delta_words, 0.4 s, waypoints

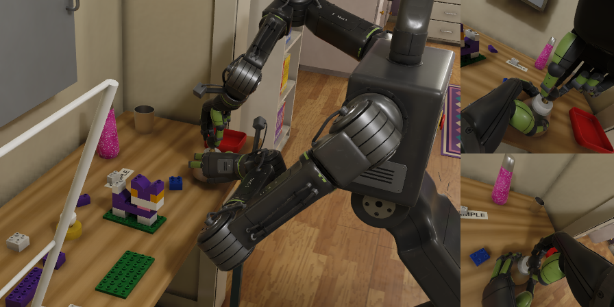R 3 668 1362, 0 100 -2, -47 2 89, 25, tips 16 26 124, 24 65 125, 5 66 125, -10 40 60, -21 40 54. L 6 730 1357, -14 48 87, 99 0 16, 56, tips 15 -13 124, 24 -80 125, 6 -87 126, -10 -43 56, -22 -42 51. Base. Camera 771, 3 46 89, 100 -7 0

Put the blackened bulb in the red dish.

R left 1 up 2 away 1 ccw 51 tipleft 1 close 15t501518495i498491498m501489497r500501497l500500498 L down 1 tipaway 0 close 14t501464491i498520496m499518497r500500500l501501500 B500500500
